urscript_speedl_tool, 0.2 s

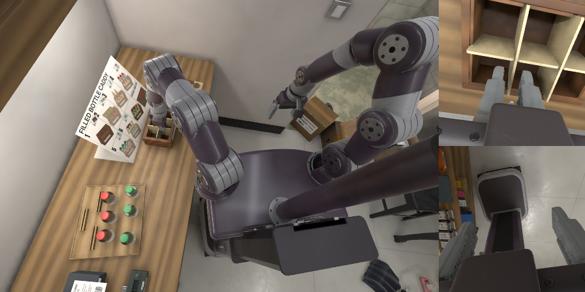R 341 686 478, 0 100 0, 99 0 13, 94. L -170 910 516, 0 100 0, 11 0 99, 21. Base. Camera 1019, 11 90 42, 99 -12 0

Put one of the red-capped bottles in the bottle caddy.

speedl(in_tool([0.000, 0.000, 0.000, 0.00, 0.00, 0.00]), a=5) # right
rq_move(0) # right
speedl(in_tool([0.040, -0.099, -0.120, -0.01, 0.01, 0.00]), a=5) # left
rq_move(187) # left
set_base([0.000, 0.000, 0.00])
